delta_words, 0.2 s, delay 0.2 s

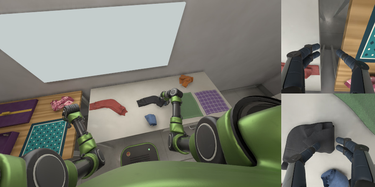R 218 854 451, -1 100 1, 78 1 -62, 40, tips 0 -29 145, 12 28 147, -12 28 147. L -523 818 244, 0 100 0, -99 0 -15, 42, tips 0 30 145, 12 -29 147, -12 -29 147. Base. Head -11 57. Camera 1701, 0 84 54, 100 0 0

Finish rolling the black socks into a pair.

R left 1 down 20 away 3 tipright 1 open 2t500499501i500501500m500501500 L right 0 tipaway 0 open 1t500500500i500500500m500500500
